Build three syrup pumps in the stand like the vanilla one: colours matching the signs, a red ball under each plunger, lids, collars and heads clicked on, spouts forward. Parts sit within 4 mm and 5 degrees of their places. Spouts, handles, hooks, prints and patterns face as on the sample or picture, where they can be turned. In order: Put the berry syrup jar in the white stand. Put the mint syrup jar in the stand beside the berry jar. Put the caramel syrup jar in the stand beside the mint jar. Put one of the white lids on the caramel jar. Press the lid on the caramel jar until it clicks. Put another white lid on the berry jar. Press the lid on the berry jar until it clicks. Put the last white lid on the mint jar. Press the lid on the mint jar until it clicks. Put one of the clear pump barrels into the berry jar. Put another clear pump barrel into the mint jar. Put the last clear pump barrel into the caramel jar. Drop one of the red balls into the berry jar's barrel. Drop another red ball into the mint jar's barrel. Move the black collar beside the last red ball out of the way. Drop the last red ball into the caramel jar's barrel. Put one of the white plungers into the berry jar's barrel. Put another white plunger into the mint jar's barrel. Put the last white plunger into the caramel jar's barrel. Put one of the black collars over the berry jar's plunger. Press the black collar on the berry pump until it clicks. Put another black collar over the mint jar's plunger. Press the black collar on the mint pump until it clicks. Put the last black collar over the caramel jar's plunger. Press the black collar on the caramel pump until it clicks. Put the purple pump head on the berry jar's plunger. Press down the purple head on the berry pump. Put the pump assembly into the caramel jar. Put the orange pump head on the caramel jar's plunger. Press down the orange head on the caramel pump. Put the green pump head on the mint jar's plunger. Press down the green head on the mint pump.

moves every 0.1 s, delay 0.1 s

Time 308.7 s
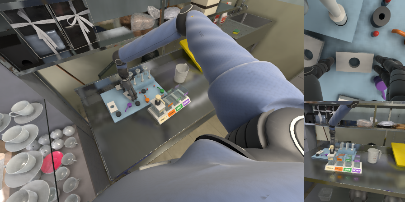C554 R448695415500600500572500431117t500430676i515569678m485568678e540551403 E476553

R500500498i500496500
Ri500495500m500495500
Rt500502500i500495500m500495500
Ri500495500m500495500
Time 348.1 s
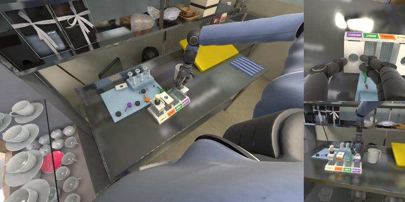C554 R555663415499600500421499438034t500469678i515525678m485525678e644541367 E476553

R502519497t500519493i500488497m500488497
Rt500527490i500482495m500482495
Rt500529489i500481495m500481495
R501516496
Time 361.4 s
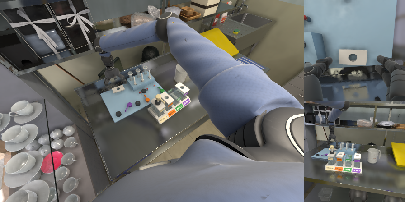C554 R421683431500600500410500456127t500425677i515574678m485573678e517556399 E476553

R500502499
hold
hold
hold
hold
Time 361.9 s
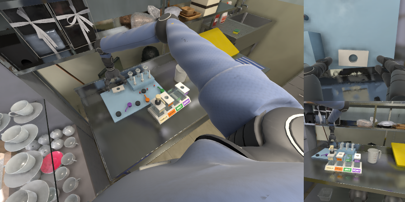C554 R421685431500600500410500456127t500425677i515574678m485573678e517557398 E476553

hold
R501504499t500506500i500495500m500496500
R501510500500499500500
R501515500i500495500m500496500
R500515500i500495500m500496500
R500512500i500495500m500495500
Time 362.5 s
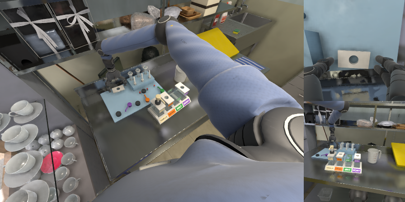C554 R421689431500600500411500455117t500430677i515569678m485570678e516560398 E476553

R500508499t500501500i500495500
R500505498t500502499i500495500m500495500
R500502498t500503499i500495500m500495500
R500500498t500504500i500495500m500495500
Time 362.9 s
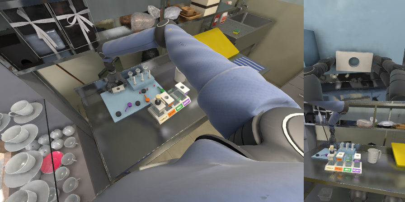C554 R421693432500600500411500455111t500431677i515564678m485565678e516563398 E476553

R500500499t500504500i500495500m500495500
Rt500504500i500495500m500495500
R500499499t500501500i500494500m500495500
Rt500498500i500499500m500495500
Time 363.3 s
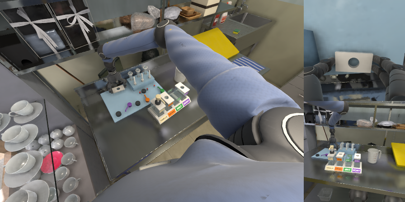C554 R421694432500600500411500455103t500435676i515560678m485561678e516563398 E476553

Rt500501500m500499500
Rt500506500i500497500m500498500
R500497499t500510500i500495500m500496500
R500492498t500510500i500493500m500494500
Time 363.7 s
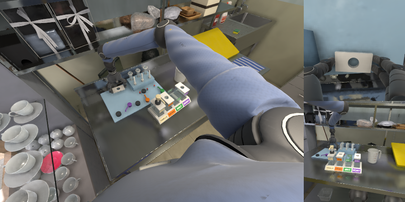C554 R421694432500600500411500455101t500436676i515559678m485559678e516563398 E476553

R500481498t500509501
R500470498t500510500i500491500m500492500
R503457498e506475503
R506449496t500509500e510469504
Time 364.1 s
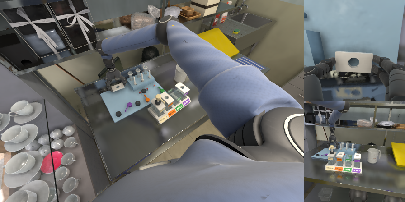C554 R422685431500600500411500455100t500437676i515559678m485559678e518559398 E476553

R512446495500501500500
R517450494500503500500e516459502
R522456493500507499500e519459501
R526460491499510499500e522460500
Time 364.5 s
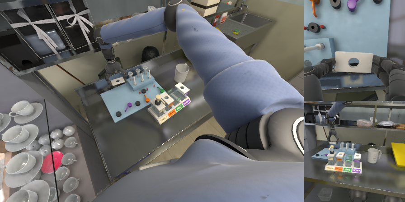C554 R427666430499600501410500457100t500437676i515559678m485559678e526546400 E476553

R533471488499513499500e532475501
R537471490499515500500e539478501
R544480487499517500500
R547485486499517500500e546489500
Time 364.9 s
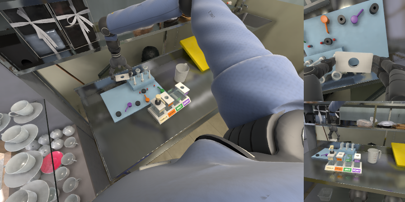C554 R442652426500600501403500476100t500437676i515559678m485559678e540530401 E476553

R551490485499518499500e546483497
R553493484499518499500e548489496
R553495483499519500500e553499495
R554495483500519500500
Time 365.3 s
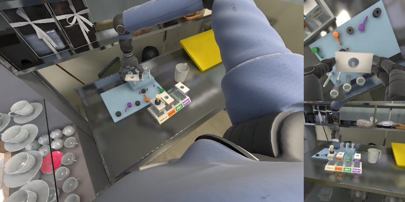C554 R463649420500600501400500501100t500437676i515559678m485559678e560524400 E476553

R555497484500519499500
R554497484499518499500
R554496484499518499500e553504487
R554495483499518500500e553504484
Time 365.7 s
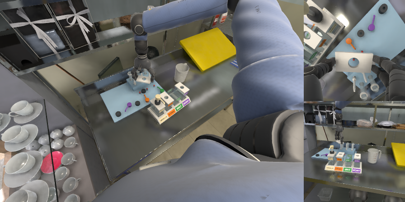C554 R485648415500600501404499528100t500437676i515559678m485559678e583525397 E476553

R554495483499519500500e554504481
R554496484500519500500e555506478
R554496484500518499500e551507477
R554496484499518499500e553507474
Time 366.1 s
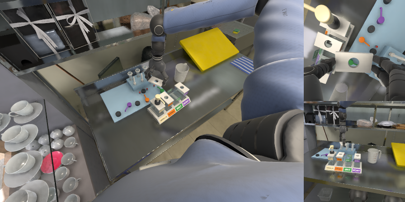C554 R508647408499600501415499553100t500437676i515559678m485559678e607526389 E476553

R553498484499518499500
R552502484500518499500
R547508485500515499500
R538513488500510500500
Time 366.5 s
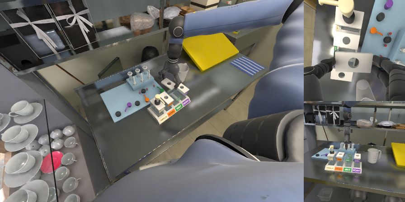C554 R530647403500600501432499573100t500437676i515559678m485559678e628530377 E476553

R525520492499506500500
R513523495e508510494
R504519498
R500512498
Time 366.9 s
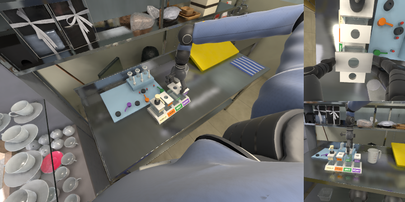C554 R540656400500600500438500578100t500437676i515559678m485559678e638536371 E476553

R499505498
hold
hold
hold
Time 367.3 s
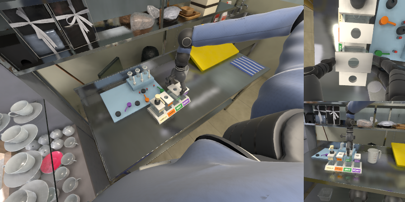C554 R540658400500600500438500578100t500437676i515559678m485559678e638537371 E476553

hold
hold
hold
hold
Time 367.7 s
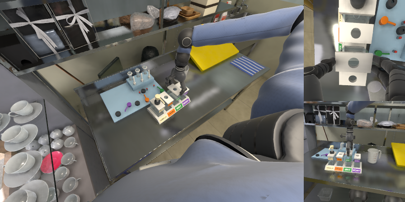C554 R540658400500600500438500578100t500437676i515559678m485559678e638537371 E476553

R499503499
R499508499500501499500
R499512499
R498513499501501500500
R499512498
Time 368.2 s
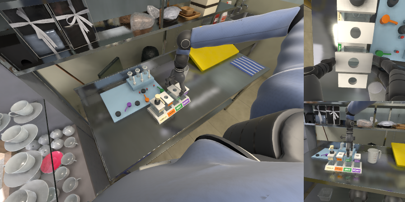C554 R540662400500600500438500579100t500437676i515559678m485559678e636538372 E476553

R499508498
R499505498
R500504498
R500504498
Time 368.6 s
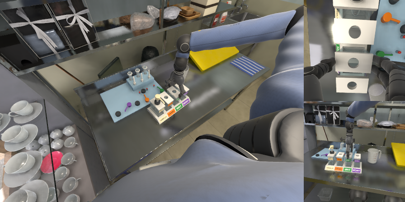C554 R539666400500600501439499579099t500436676i515558677m485558677e636540373 E476553

hold
hold
hold
R501503497
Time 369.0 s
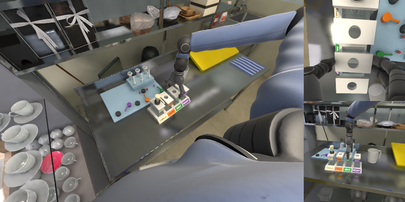C554 R539666401499600502439498579099t500436676i515558677m485558677e637540373 E476553

R501503496
R502503495
R501500496
hold
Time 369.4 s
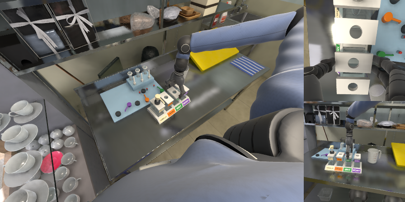C554 R540666400500600501439499579100t500437676i515558677m485559678e637540372 E476553

hold
R500501498
R499501499
hold
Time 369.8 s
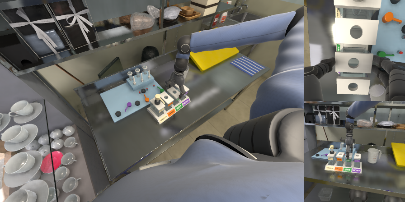C554 R540667400500600501439499579100t500437676i515558677m485559678e637540372 E476553

hold
R500500499t500507501i500494501m500495501
R500499499t500502500i500498500m500498500
Rt500499500i500501500m500501500
R499497498t500498500i500502500m500502500
R499491498t500497500i500503500m500504500
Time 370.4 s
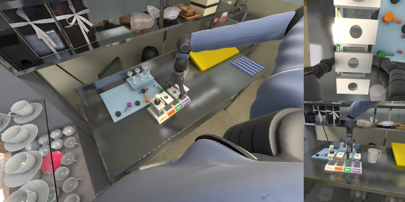C554 R540666400500600500439500579102t500435676i515559678m485560678e636540373 E476553

R500485498t500496500i500504500m500505500e502494497
R500483499t500498500i500505500e505492496
R499484499t500500501
R499490499i500502500
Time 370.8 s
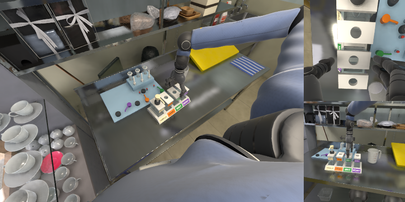C554 R540662400500600501439499579110t500432676i515564678m485564678e637539372 E476553

Rt500502500
Rt500501500
hold
Rt500504500i500495500m500495500
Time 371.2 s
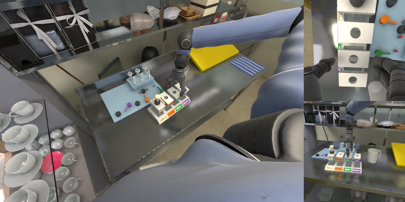C554 R540661400500600501439499579109t500434677i515565678m485565678e637538372 E476553

Rt500512500i500487500m500487500
Ri500487500m500487500
Rt500509500i500487500m500487500
Rt500505500i500488500m500488500
